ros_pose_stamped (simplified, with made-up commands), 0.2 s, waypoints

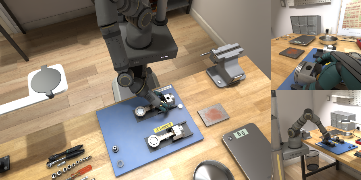R 442 26 60, -11 69 -71, 99 15 0, 50, tips 12 7 105, 20 69 105, 5 69 105. Base. Camera 764 -169 766, -50 10 -86, 23 97 -3
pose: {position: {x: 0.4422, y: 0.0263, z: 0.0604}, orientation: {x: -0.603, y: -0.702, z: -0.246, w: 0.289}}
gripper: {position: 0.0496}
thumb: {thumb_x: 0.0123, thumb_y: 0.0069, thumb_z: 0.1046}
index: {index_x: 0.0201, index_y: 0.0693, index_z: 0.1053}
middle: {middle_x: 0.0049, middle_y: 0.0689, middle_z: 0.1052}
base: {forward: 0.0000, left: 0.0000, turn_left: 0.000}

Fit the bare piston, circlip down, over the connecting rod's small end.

pose: {position: {x: 0.4428, y: 0.0263, z: 0.0604}, orientation: {x: -0.602, y: -0.699, z: -0.248, w: 0.294}}
gripper: {position: 0.0347}
thumb: {thumb_x: 0.0146, thumb_y: 0.0360, thumb_z: 0.0995}
index: {index_x: 0.0189, index_y: 0.0548, index_z: 0.1034}
middle: {middle_x: 0.0047, middle_y: 0.0546, middle_z: 0.1020}
base: {forward: -0.0001, left: -0.0001, turn_left: 0.000}
